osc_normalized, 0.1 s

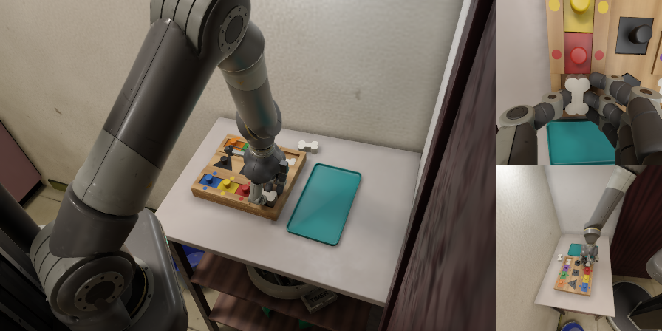R 434 283 64, -1 9 -100, 74 67 6, 17, tips 0 -24 176, 30 22 178, 0 17 177, -30 22 178. Base. Camera 234 -392 914, 16 67 -72, 93 -36 -12

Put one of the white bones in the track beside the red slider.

[0.009, 0.004, 0.044, 0.000, 0.000, -0.014, 0.65, 0.000, -0.020, 0.000, 0.000, 0.021, 0.000, 0.000, 0.029, 0.003, 0.000, 0.021, 0.001, 0.000, 0.000, 0.000]
